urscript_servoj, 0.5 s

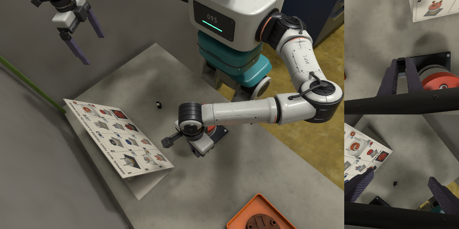R joints 127 22 -105 50 -63 111 -97, 541 -225 362, 0 0 -100, -82 -58 0, 128. L joints 108 46 -105 91 -78 88 40, 506 262 132, 1 0 -100, -5 -100 0, 18. Torso joints 367. Base. Camera 654 481 866, -22 -47 -86, -74 65 -16
servoj([2.2133, 0.3854, -1.8398, 0.8660, -1.0998, 1.9434, -1.6951]) # right
rq_move(0) # right
servoj([1.8788, 0.8018, -1.8255, 1.5795, -1.3661, 1.5350, 0.7016]) # left
rq_move(220) # left
set_torso([0.367])
set_base([0.000, 0.000, 0.0000])

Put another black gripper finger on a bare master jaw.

servoj([2.2135, 0.3864, -1.8398, 0.8686, -1.1001, 1.9420, -1.6940]) # right
servoj([1.9886, 0.7398, -1.7553, 1.8180, -1.2479, 1.5945, 1.0170]) # left
rq_move(255) # left
